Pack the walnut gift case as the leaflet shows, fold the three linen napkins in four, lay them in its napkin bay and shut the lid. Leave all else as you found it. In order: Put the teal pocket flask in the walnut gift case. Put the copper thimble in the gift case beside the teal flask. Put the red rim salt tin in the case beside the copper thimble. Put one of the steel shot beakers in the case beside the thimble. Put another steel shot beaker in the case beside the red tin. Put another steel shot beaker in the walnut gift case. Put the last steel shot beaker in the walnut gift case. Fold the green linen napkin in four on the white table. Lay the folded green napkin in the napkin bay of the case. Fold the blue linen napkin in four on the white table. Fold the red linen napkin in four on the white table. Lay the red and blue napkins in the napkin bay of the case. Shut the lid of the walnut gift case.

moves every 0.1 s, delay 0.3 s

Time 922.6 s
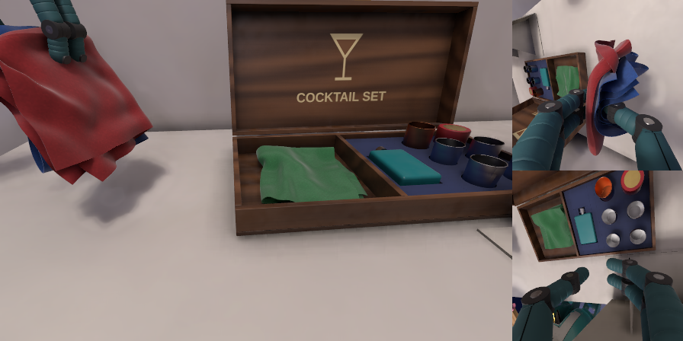C528 R578495320469595502595531494022t500480646i512519646m488520647e619436249 L449504321557582497418557504000t500510646i512493647m488492647e376462259 E503529

L523496504501498506500
L524496504501498506500
L524496504500498507500
L524497504500498507500
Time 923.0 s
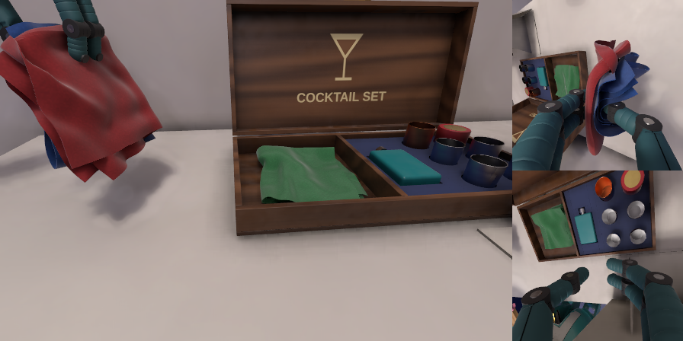C528 R578495320469595502595531494022t500480646i512519646m488520647e619436249 L456504322551586497414551503000t500510646i512493647m488492647e381460265 E503529

L524497504501498507500
L524497503501498507500e522490516
L524496503500498507500
L524497504500498506500
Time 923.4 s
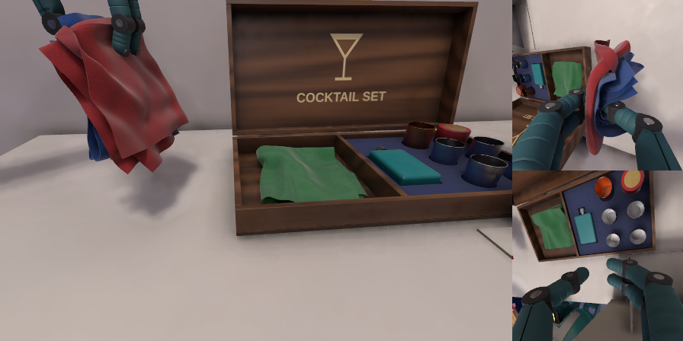C528 R578495320469595502595531494022t500480646i512519646m488520647e619436249 L466502323543590499410543500000t500510646i512493647m488492647e389458272 E503529

L524498504500498506500
L524498504500498506500
L524499504500498506500
L524500504501499506500
